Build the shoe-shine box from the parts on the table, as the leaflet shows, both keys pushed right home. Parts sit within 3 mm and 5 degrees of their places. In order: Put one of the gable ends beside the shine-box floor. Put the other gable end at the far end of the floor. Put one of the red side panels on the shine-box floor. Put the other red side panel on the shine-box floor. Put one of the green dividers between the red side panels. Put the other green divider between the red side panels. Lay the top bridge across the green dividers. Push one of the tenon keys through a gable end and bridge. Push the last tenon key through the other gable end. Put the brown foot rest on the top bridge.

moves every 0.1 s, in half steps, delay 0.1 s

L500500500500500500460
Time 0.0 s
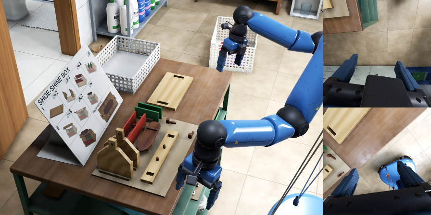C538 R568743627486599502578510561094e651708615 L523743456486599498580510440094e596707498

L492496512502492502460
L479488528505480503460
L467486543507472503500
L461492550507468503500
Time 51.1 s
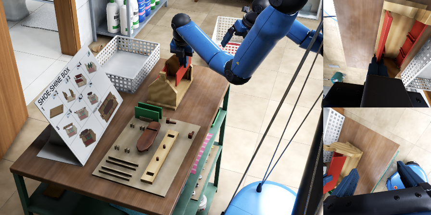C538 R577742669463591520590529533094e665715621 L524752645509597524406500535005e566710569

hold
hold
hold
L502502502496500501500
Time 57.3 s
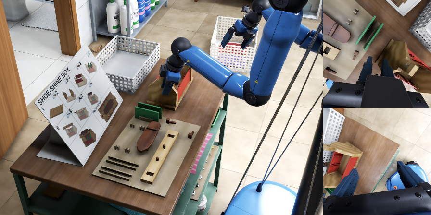C538 R577742669463591520590529533094e665715621 L501758605474595518496480598025e580716547

L455518476489530516500
L453518478489530516500
L453518476487530517500
L455518478487528517500
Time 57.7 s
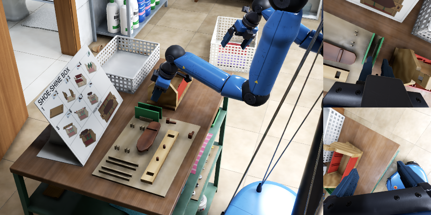C538 R577742669463591520590529533094e665715621 L491762600466593517520490597025e578716547

L464514480488524514500
L473510485492518510500
L486504492
L496500499498502502500
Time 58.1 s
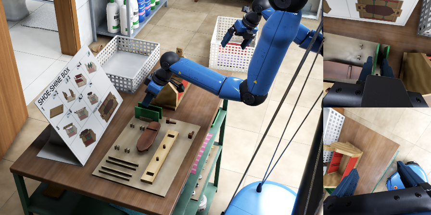C538 R577742669463591520590529533094e665715621 L484765596461591516536499593025e577716547

hold
hold
L502516500
L502532500
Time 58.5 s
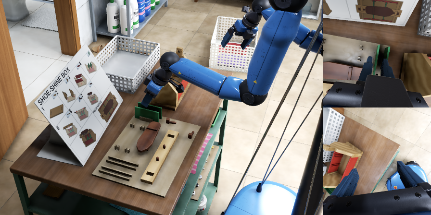C538 R577742669463591520590529533094e665715621 L484765596460591515537500593025e576716548

L502538500
L502536500
L500534500
L500530500
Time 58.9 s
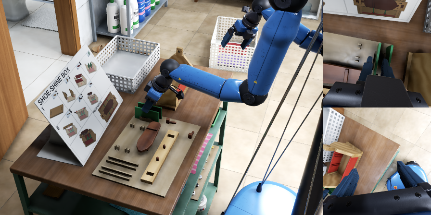C538 R577742669463591520590529533094e665715621 L484773596461591515537500593025e577716547

L500518500
hold
hold
L500498500500500500475
hold
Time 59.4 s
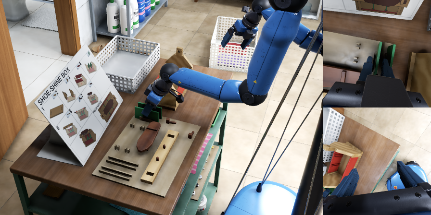C538 R577742669463591520590529533094e665715621 L484777596461591515537500593025e576716548

hold
hold
hold
hold
hold
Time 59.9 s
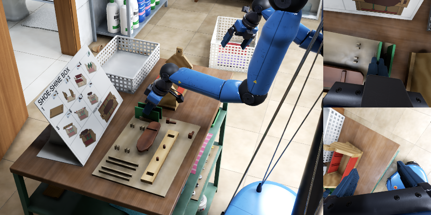C538 R577742669463591520590529533094e665715621 L484777596461591515537500593005e576716548

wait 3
L500478500
L500454502
L503432506
L506416511
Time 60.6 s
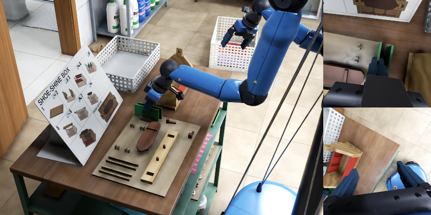C538 R577742669463591520590529533094e665715621 L484772596460591515537500593005e577716547

L513406524
L518404539502500500500
L523408555
L528416564
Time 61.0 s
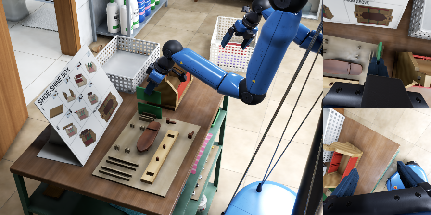C538 R577742669463591520590529533094e665715621 L486752601460590516537500593005e575716549

L534424575
L538438582502500500500
L543458590
L546478593500498498500
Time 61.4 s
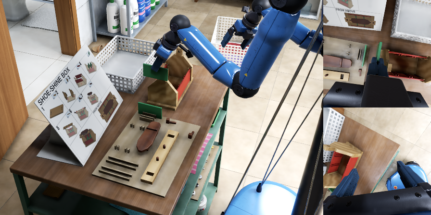C538 R577742669463591520590529533094e665715621 L494735617460590516536499593005e571714557

L548510591
L544542581498500500500
L532574559
L519592535
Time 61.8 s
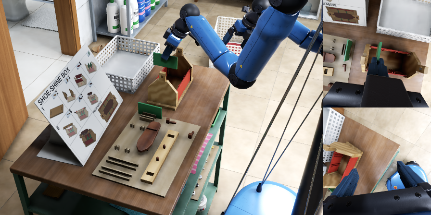C538 R577742669463591520590529533094e665715621 L503737637461591515535500594005e570711566

L509592517
L503576504502500500500
L500544498
L500514498
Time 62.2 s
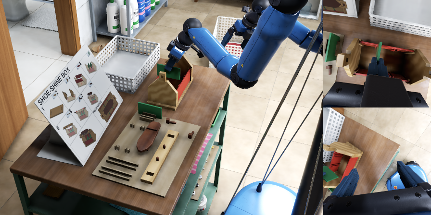C538 R577742669463591520590529533094e665715621 L506756642460591515535500594005e572712566

hold
hold
hold
hold
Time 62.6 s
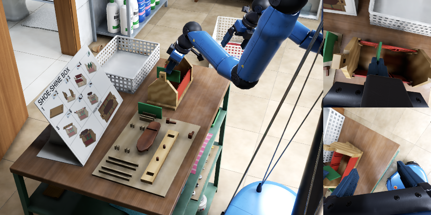C538 R577742669463591520590529533094e665715621 L506758642461591515535500594005e572712566

L502506498
L502512500
L500518500
L500520500
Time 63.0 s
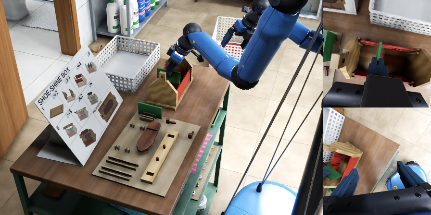C538 R577742669463591520590529533094e665715621 L506759642461591515535500594005e572712566

hold
hold
L500500500
hold
hold
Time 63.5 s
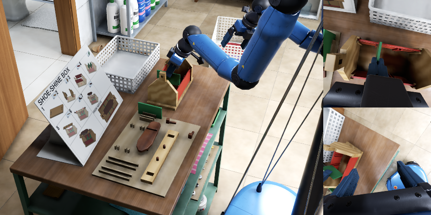C538 R577742669463591520590529533094e665715621 L506762642461591515535500594005e573712566

hold
L500520500
L500540500
L502548498
L502546500
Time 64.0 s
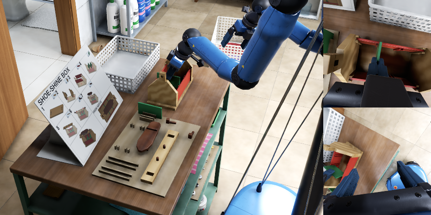C538 R577742669463591520590529533094e665715621 L506766642461591515535500594005e572712566

L500540500
L500528500
L500514498
L502504500
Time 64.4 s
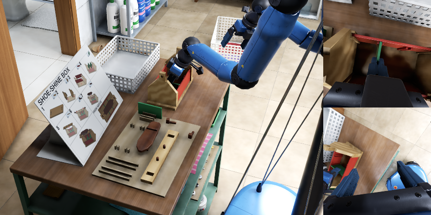C538 R577742669463591520590529533094e665715621 L506775642461591515535500594005e572712566

hold
hold
L500504500500500498517
hold
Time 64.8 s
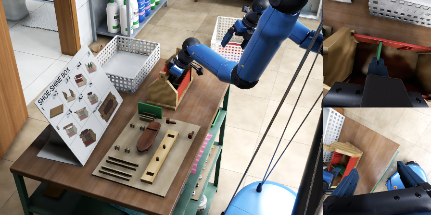C538 R577742669463591520590529533094e665715621 L506775642461591515535500594005e572712566

hold
hold
hold
L500498498
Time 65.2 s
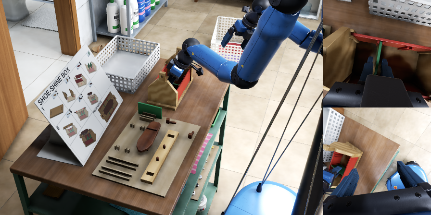C538 R577742669463591520590529533094e665715621 L506776642461591515535500594022e572712566

hold
hold
hold
hold
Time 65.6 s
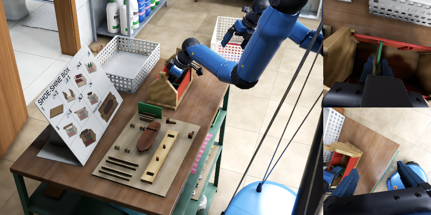C538 R577742669463591520590529533094e665715621 L506776641461591515535500594022e572712566

L500472502
L500444502
L498424498
L495414495498500500503
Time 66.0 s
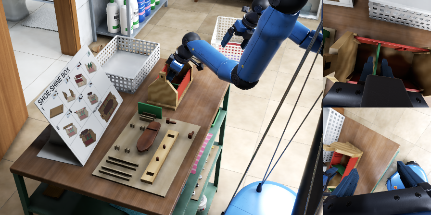C538 R577742669463591520590529533094e665715621 L506768642461591515535500593022e572712566

L484406491
L471408485
L448428473500500500500
L429454460
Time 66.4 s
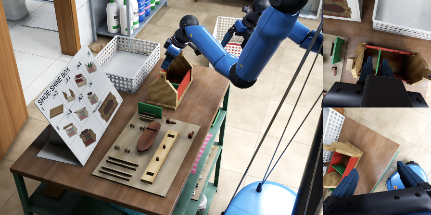C538 R577742669463591520590530533094e665715621 L502748639461591515536500593025e571711566

L426488443
L436516431
L459540420
L478552417500502502500
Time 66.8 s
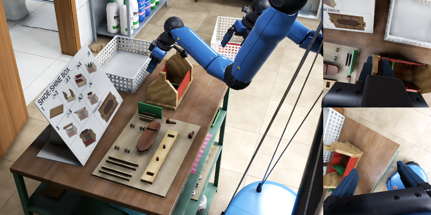C538 R577742669463591520590529533094e665715621 L487747626461591515536500593025e566711564

L495560418
L506562422
L510554435
L507542450
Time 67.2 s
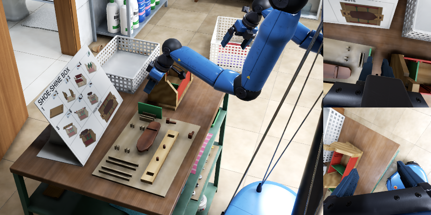C538 R577742669463591520590530533094e665715621 L486760608461591516536500593025e572715553

L503524473
hold
L500500500
hold
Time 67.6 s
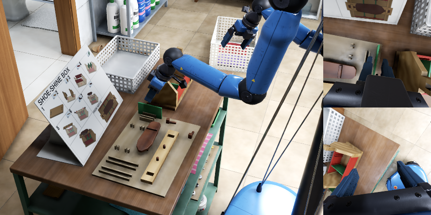C538 R577742669463591520590529533094e665715621 L487765603461591516536500593025e576716549

hold
L500516500
L500532500
L502538500
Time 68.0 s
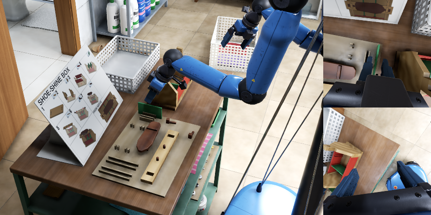C538 R577742669463591520590529533094e665715621 L487767603461591515536500593025e576716549

L502536500
L500534500
L500530500
L500518500
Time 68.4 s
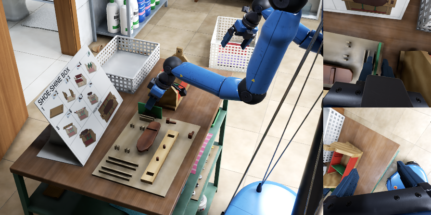C538 R577742669463591520590529533094e665715621 L487775603461591515536500593025e576716549

hold
hold
L502498500500500500475
hold
L500500500
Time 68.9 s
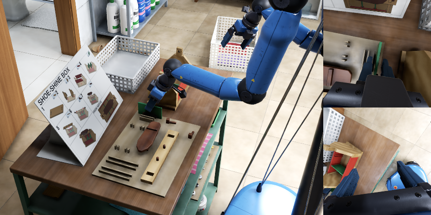C538 R577742669463591520590529533094e665715621 L487776603461591515536500593025e576716549

hold
hold
hold
hold
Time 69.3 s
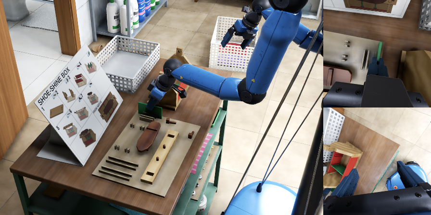C538 R577742669463591520590529533094e665715621 L487777603461591515536500593005e576716549

hold
L500478500
L500456500
L502434500
L500418502
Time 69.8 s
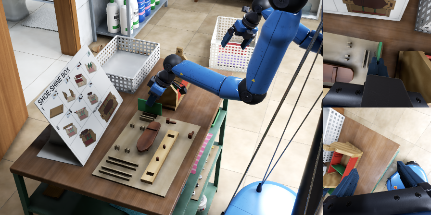C538 R577742669463591520590529533094e665715621 L487770603461591515536500593005e576716549

L501404506
L504396511502500500500
L508394521502500502500
L513400536505502503500
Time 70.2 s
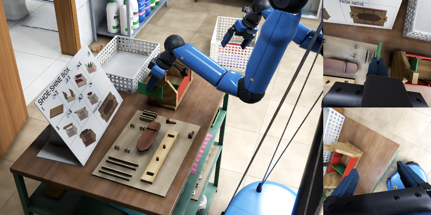C538 R577742669463591520590529533094e665715621 L488749605460590516536499593005e575716550

L521420559507502505500
L531442580509500506500
L540468592509500506500
L543490598509502504500
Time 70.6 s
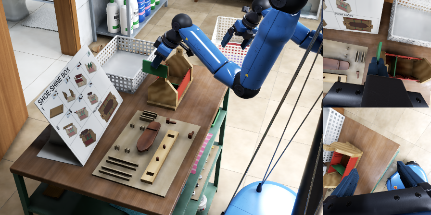C538 R577742669463591520590529533094e665715621 L493733619456587521537496593005e572714555

L542516596504500501500
L543536590498500498500
L542550584495500495500
L541558580493498493500
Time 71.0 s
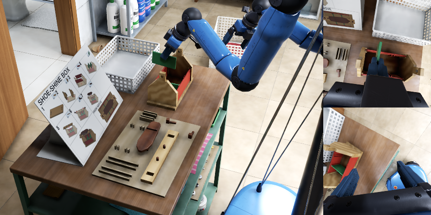C538 R577742669463591520590529533094e665715621 L503738640456587522537495593005e572713563

L541562576493498493500
L538562572493498495500
L528560552495500495500
L517552527497500496500
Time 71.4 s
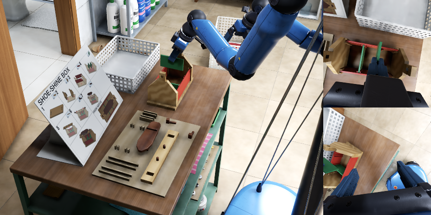C538 R577742669463591520590529533094e665715621 L511752656460590516535499594005e571709575

L506532509
L500510502500500500500
hold
hold
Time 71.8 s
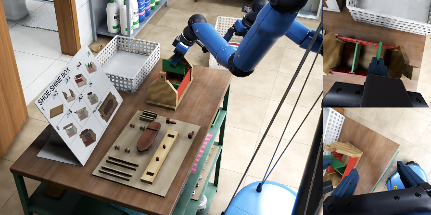C538 R577742669463591520590529533094e665715621 L512758658461591515535500594005e570707578

hold
hold
L502504500
L502510498
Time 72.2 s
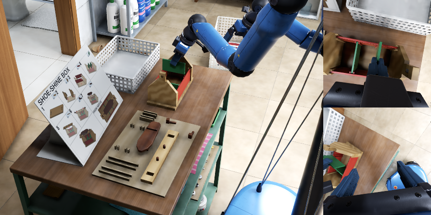C538 R577742669463591520590529533094e665715621 L512758658461591515535500594005e570707578

L502518498
L502520498
L500512500
L500504500
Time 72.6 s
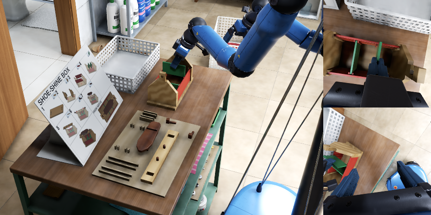C538 R577742669463591520590529533094e665715621 L513761658461591515535500594005e571707577

hold
hold
hold
L500520500
L500540500
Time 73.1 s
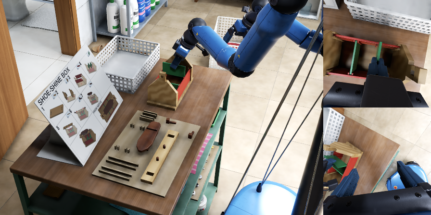C538 R577742669463591520590529533094e665715621 L512762658461591515535500594005e571707577

L500548500
L500546500
L502538500
L502528500
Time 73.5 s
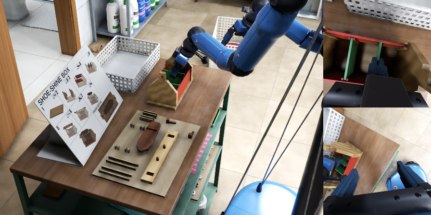C538 R577742669463591520590529533094e665715621 L512773658461591514535500594005e570707578

L502516500
hold
hold
hold
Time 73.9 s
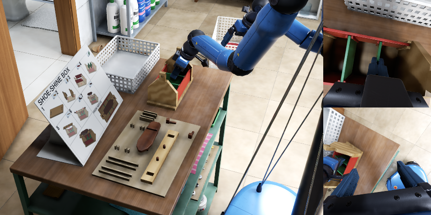C538 R577742669463591520590529533094e665715621 L513775658460591515535500594005e570707579

L500502498500500500517
hold
hold
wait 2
L500500500
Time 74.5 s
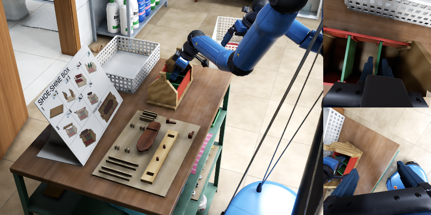C538 R577742669463591520590529533094e665715621 L513775658461591515535500594022e570707579

hold
hold
L500472500
L501444496500500500540
L504434477503492495540
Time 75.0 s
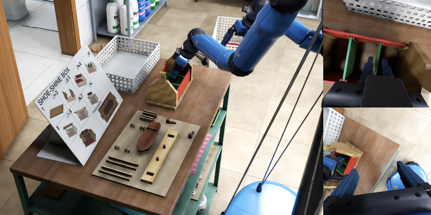C538 R577742669463591520590529533094e665715621 L512771658460591515535500594022e570707578

L506438454506484491540
L507450429510478488540
L510462415513472485535
L511470408513470483500
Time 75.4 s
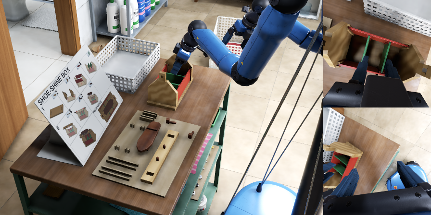C538 R577742669463591520590530533094e665715621 L514759647465592516523492597050e573711569

L511474408511468484500
L512478410511468484500
L512478410511468482500
L512478410509468482500
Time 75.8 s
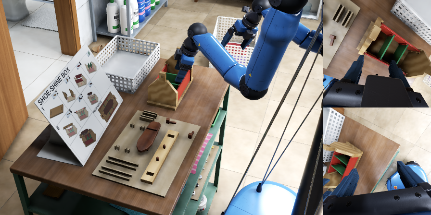C538 R577742669463591520590530533094e665715621 L517753627473595518498481598064e578715555

L510480411507470484500
L505486409507470482500
L501494410509468482500
L496502413507468482500
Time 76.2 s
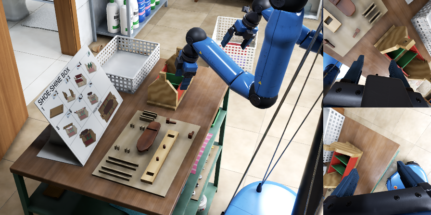C538 R577742669463591520590530533094e665715621 L519749607481596519473476593064e584717545

L492508414505468483500
L486516415505468483500
L480524416505468483500
L474532415505468483500
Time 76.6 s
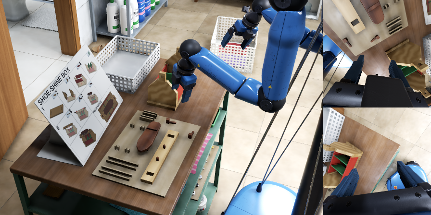C538 R577742669463591520590530533094e665715621 L516752588489597521448476582064e590717540

L470540416503468483500
L468542418501468482500
L468542418501468482500
L468544416501468484500
